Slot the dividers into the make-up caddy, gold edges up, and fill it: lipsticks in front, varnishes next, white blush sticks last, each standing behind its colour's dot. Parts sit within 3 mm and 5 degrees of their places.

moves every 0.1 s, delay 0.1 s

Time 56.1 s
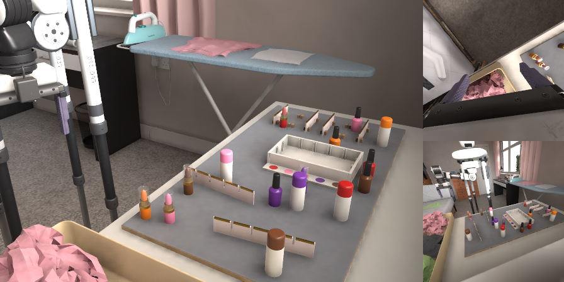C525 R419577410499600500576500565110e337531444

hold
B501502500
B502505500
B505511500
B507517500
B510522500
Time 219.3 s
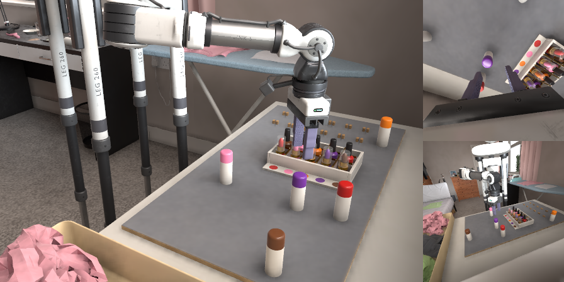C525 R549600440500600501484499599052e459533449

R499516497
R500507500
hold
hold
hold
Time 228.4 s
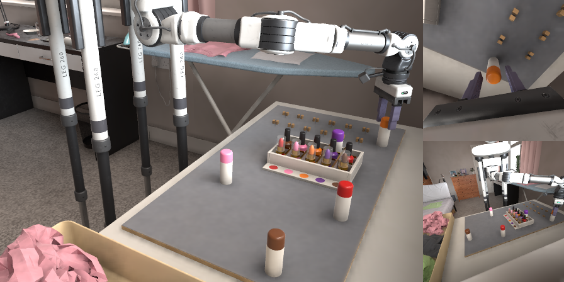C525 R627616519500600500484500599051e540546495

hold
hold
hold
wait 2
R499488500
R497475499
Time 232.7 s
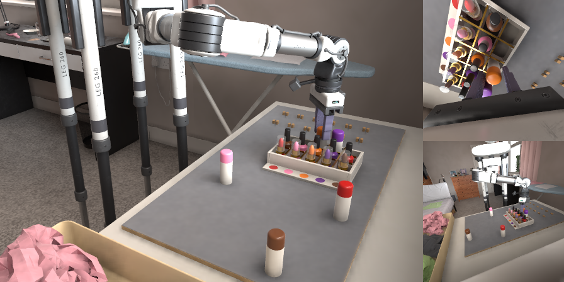C525 R575614496501600501484499599040e496537455

R500465496
R499465491500500500512
R498476473
R496490456
R496498446e481500494
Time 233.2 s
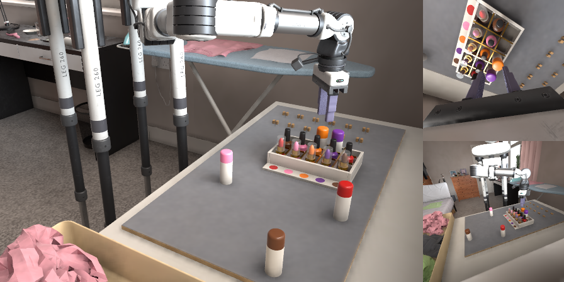C525 R574598491501600501484500599040e491530455

R495500444
R495500443499500500500
R495500443
R496500442e491504497
R496500443e496503498
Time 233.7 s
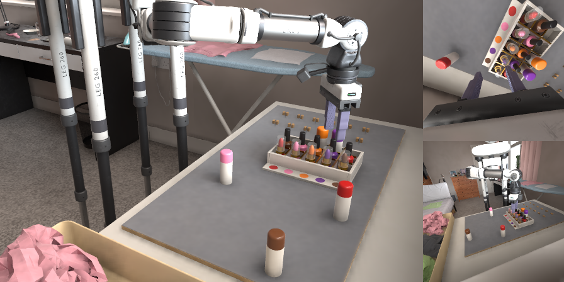C525 R572598461501600501484499599052e482532452

R495501443499500501500e499505499
R495505445e501506500
R497515454499500500500
R498523467
R499521483
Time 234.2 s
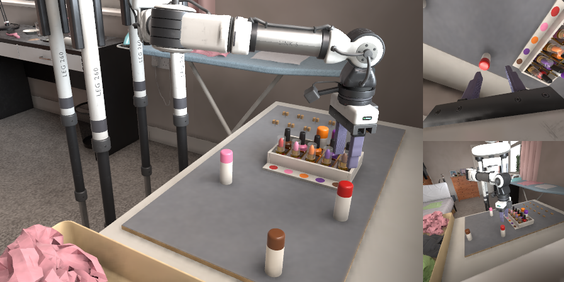C525 R570601432500600501484499599052e482535451

R500514494
R500507500
hold
hold
hold
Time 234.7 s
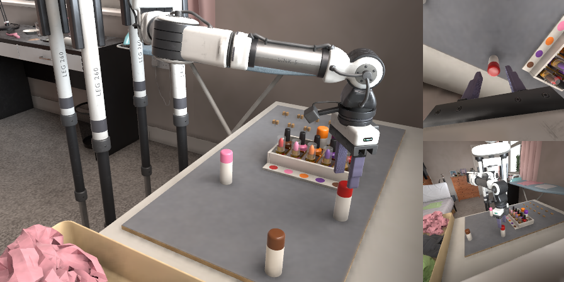C525 R569607428500600500484500599052e483540451

R501505500
R502511501
R502517501
R501517500
R500513499e502504500
R500508500
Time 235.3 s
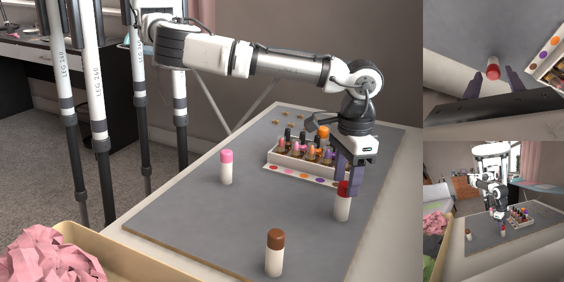C525 R570613428500600500484500599052e483543451

R500504500
hold
hold
R500499500500500500474
hold
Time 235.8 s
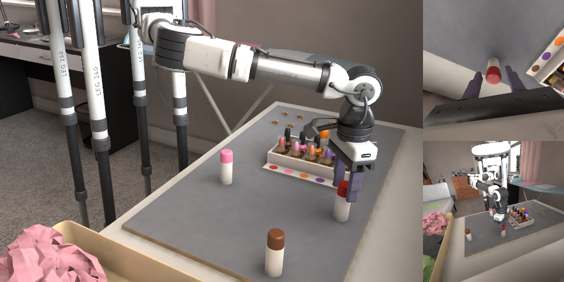C525 R570616428500600500484500599052e484544451

hold
hold
hold
hold
hold
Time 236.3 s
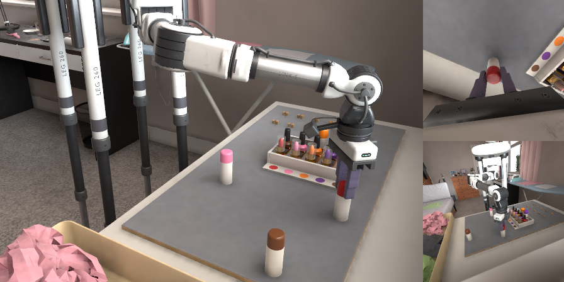C525 R570616428500600500484500599030e484544451

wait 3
R500489501
R499476503
R498462509e495479500
R497455518e492474501
R496456528e488472502
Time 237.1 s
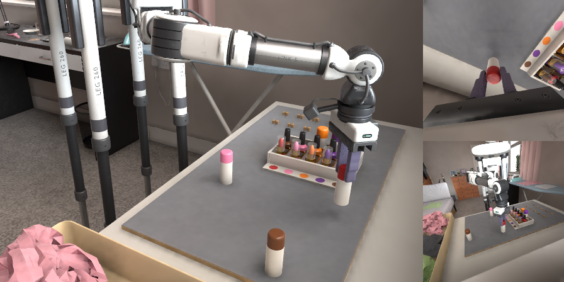C525 R570604431500600500484500599030e482539451

R494463537
R493472544
R492480549
R492488552e492486502
R491493554e494487502
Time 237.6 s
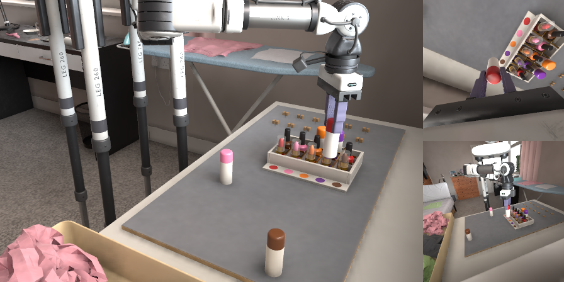C525 R566588453500600499484501599030e476527451

R491497554e498490502
R491499555e501493502
R492500555501500501500e505493503
R492500555e510493504
R492500554e511493504
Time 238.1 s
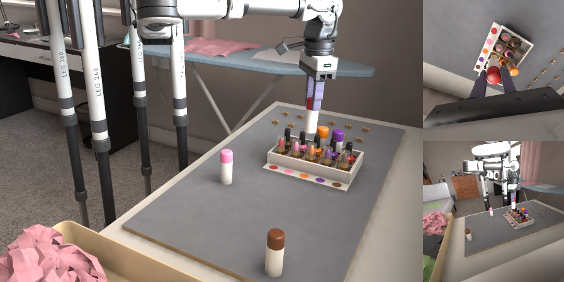C525 R561586481500600499484501599030e475522453

R491500553e514493505
R492503549e515494505
R493506541e516497505
R496508524e510501502
R499509509e505503500
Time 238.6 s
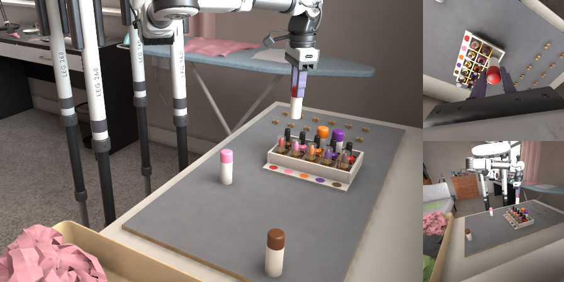C525 R557588506500600499484501599030e483518455

R500507501
hold
hold
hold
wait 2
R500509500
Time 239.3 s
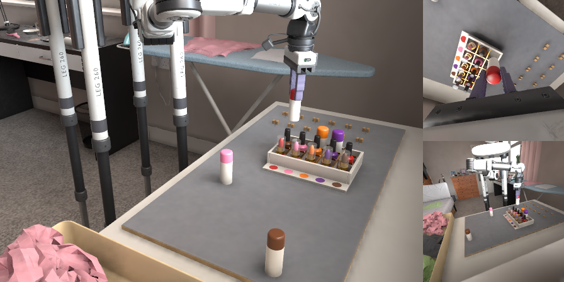C525 R557590507500600500484500599030e484519455

R501521500500500499500
R501535500
R501543500e508519497
R500541500e508518498
R500533500e506516498
